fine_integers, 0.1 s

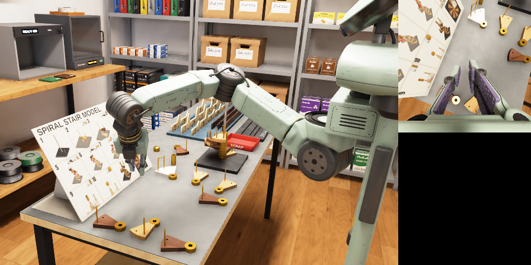R 722 165 152, 22 -45 -86, -89 -45 1, 18. Base. Camera 130 910 604, 44 -83 -34, -88 -48 4
72186,16504,15204,23768,-14572,6374,1799,0,0,0

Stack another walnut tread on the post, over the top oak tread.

73559,21433,13513,22563,-16116,6089,1799,-2,3,1
